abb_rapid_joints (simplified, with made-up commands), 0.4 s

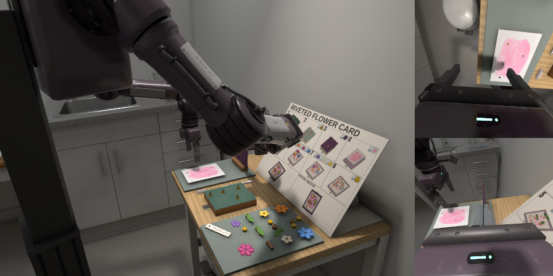R joints 28 29 -44 64 -43 19 17, 557 -42 154, 31 87 -38, 94 -35 -3, 1. L joints 25 25 -38 74 -77 -55 86, 453 172 71, 0 0 -100, -31 -95 0, 110. Torso joints 919. Base. Camera -127 -729 567, 55 75 -37, 79 -61 -6
T_ROB_R: MoveAbsJ [27.6,28.5,-43.7,63.9,-43.5,19.0,16.6], v10, fine, tool0;
T_ROB_R: g_MoveTo 0.5;
T_ROB_L: MoveAbsJ [25.4,25.0,-37.7,74.2,-77.3,-54.6,86.4], v10, fine, tool0;
T_ROB_L: g_MoveTo 110.0;
Set_torso [918.9];
Set_base [0.0,0.0,0.0];

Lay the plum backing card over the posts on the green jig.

T_ROB_R: MoveAbsJ [8.7,31.4,-32.0,82.7,-34.6,13.2,28.6], v200, fine, tool0;
T_ROB_R: g_MoveTo 0.1;
T_ROB_L: MoveAbsJ [25.5,24.9,-37.8,74.0,-77.2,-54.6,86.3], v10, fine, tool0;
